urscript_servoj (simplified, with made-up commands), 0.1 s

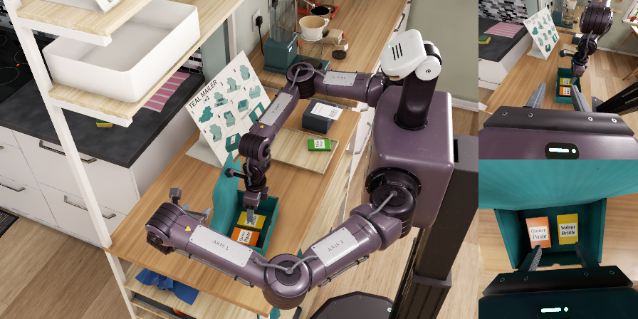R joints 84 14 -101 88 -76 -10 165, 470 -11 113, 7 0 -100, -2 -100 0, 68. L joints 87 53 -77 69 -80 50 23, 565 214 347, -2 -85 -53, -100 2 1, 50. Torso joints 875. Base. Camera 176 1000 1374, 22 -68 -70, -96 -27 -5
right: servoj([1.4680, 0.2506, -1.7597, 1.5398, -1.3297, -0.1691, 2.8773])
right: rq_move(96)
left: servoj([1.5134, 0.9320, -1.3405, 1.2062, -1.3960, 0.8700, 0.4077])
left: rq_move(139)
set_torso([0.875])
set_base([0.000, 0.000, 0.0000])

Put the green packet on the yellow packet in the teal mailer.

right: servoj([1.4702, 0.4164, -1.7789, 1.6986, -1.3149, -0.1949, 2.8667])
left: servoj([1.5123, 0.9329, -1.3426, 1.2042, -1.3961, 0.8713, 0.4036])
set_torso([0.876])
set_base([0.000, 0.000, -0.0002])
